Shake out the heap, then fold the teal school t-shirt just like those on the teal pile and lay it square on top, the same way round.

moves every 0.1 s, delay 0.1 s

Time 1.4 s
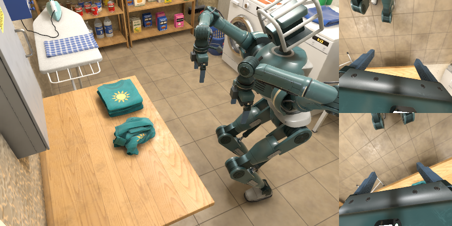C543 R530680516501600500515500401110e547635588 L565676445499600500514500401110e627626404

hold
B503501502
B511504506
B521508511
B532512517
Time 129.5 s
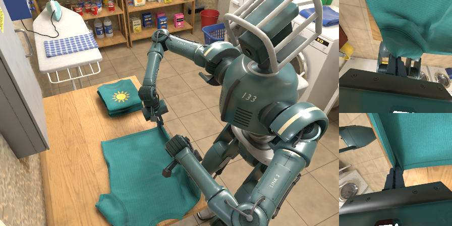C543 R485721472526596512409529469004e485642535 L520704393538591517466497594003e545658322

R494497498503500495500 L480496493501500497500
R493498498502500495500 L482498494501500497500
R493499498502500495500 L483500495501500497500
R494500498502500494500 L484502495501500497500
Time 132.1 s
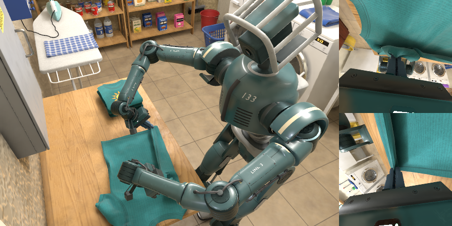C543 R473723468556579526425561477004e473646515 L493712384556579526465495593003e530658338

R495501499 L493500501
R495501499 L493500501
R495500499501500499500 L493500502
R495500499 L492500502
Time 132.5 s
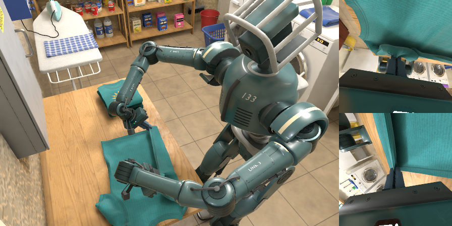C543 R471723468557578526426563477004e472647513 L490712384556579526465495593003e528658341

R495501498 L492500501
R496501498500500499500 L493500501
R496500499 L493500501
R496500499500500499500 L493500502
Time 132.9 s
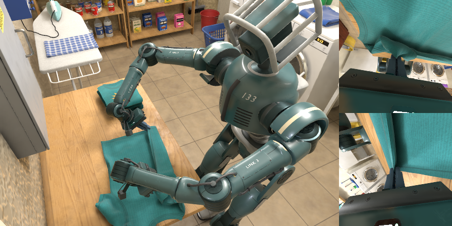C543 R469724467558577526426564477004e471648511 L487712385556579526465495593003e526658345

R497500499
hold
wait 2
L499500500
hold
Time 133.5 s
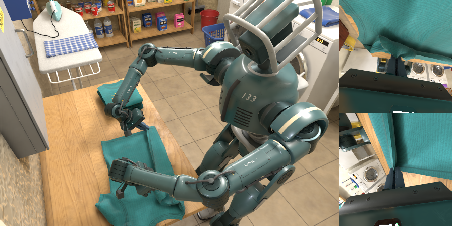C543 R468724467559577526427564477004e471648510 L486712385556579526465495593003e525658346

L500500500
hold
hold
R498501499 L500502498
R496503498 L499505495
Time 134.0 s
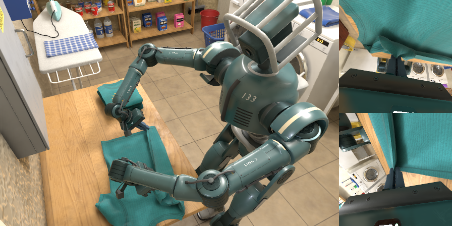C543 R468724467559577526427564477004e471648510 L486713385556579526465495593003e525658346

R495503498 L498507493
R496503499 L499506494
R497502499 L500504496
R498502499500500500517 L499503497500500500523
